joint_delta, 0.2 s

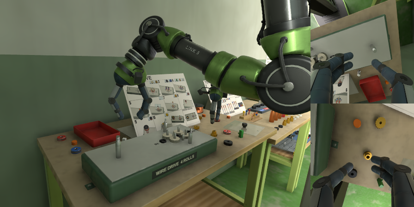R joints -6 -14 111 40 -107 81, 340 -123 90, 0 1 -100, 41 -91 -1, 38, tips 0 -28 146, 12 27 147, -12 27 147. L joints 11 -22 135 -32 -89 -130, 329 327 193, 0 0 -100, 39 92 0, 39, tips 0 29 145, 12 -28 147, -12 -28 147. Torso joints 787. Base. Camera -136 620 360, 75 -62 -24, -63 -77 3

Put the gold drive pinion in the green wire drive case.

R525497475486505460499t500500500i500500500m500500500 L500500500500500500501t500500501i500500500m500500500 B500500500
